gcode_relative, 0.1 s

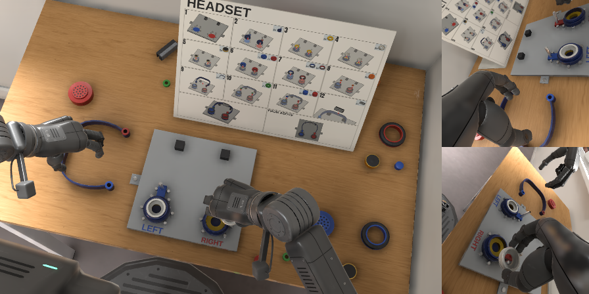R 296 -155 81, 15 -2 -99, 12 99 0, 35, tips 15 21 124, 23 71 125, 6 70 125, -10 42 56, -22 41 51. L 338 170 102, 0 0 -100, -65 76 0, 61, tips 15 -9 125, 24 -85 126, 6 -84 126, -10 -40 66, -21 -39 60. Base. Camera 55 -177 1083, 35 7 -93, 21 -98 1

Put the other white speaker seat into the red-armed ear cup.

T1 G91 G1 X-2.9 Y7.2 Z-3.0 A-0.2 B-0.1 C1.7 S20.1
T2 G91 G1 X0.0 Y0.0 Z0.0 A0.0 B0.0 C0.0 S61.1
